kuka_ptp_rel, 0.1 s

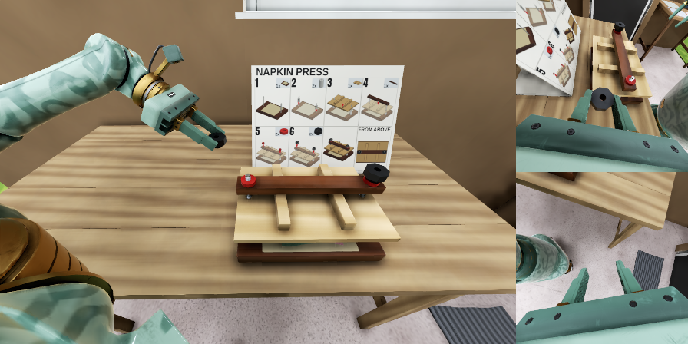R joints 144 101 -83 141 155 -118 20, 363 -341 149, 34 25 -91, 87 -45 20, 50. L joints 104 98 -64 122 158 -77 -20, 447 307 170, 32 -73 -61, -91 -41 1, 36. Torso joints 140. Base. Head 34 41. Camera 233 48 357, 62 43 -66, 57 -82 0

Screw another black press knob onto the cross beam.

L: PTP_REL {A1 -0.20, A2 -1.34, A3 0.81, A4 1.93, A5 -0.63, A6 0.69, A7 1.62}
L: GRIP(26.1)
